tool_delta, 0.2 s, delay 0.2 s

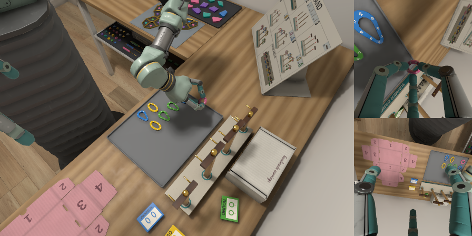R -290 254 167, 0 100 0, 87 0 50, 142, tips 0 -82 147, 71 41 147, -71 41 147. L 59 614 441, 67 74 8, 48 -52 71, 23, tips 0 20 145, 17 -9 145, -17 -9 146. Base. Camera 690, -3 86 52, 100 3 0

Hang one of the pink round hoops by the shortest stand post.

R500500500500500500500 L471506507485477530485t500498499i495502498m505503498 B500500500
